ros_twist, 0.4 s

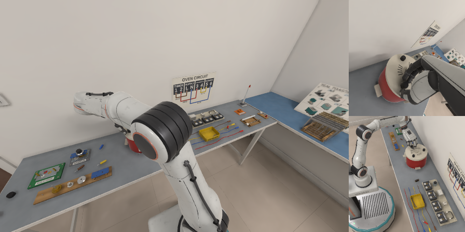R 610 184 176, -1 -1 -100, 45 -89 0, 31, tips 21 40 177, 34 92 178, 9 93 178, -14 58 83, -32 58 75. Camera 22 125 682, 73 -30 -61, -38 -92 0

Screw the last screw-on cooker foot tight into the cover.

twist: {linear: {x: -0.002, y: -0.003, z: -0.002}, angular: {x: 0.01, y: 0.02, z: 1.43}}
gripper: {position: 0.033}
thumb: {thumb_x: 0.000, thumb_y: 0.000, thumb_z: 0.000}
index: {index_x: 0.000, index_y: 0.000, index_z: 0.000}
middle: {middle_x: 0.000, middle_y: 0.000, middle_z: 0.000}
ring: {ring_x: 0.000, ring_y: 0.002, ring_z: 0.003}
little: {little_x: 0.002, little_y: -0.001, little_z: 0.012}
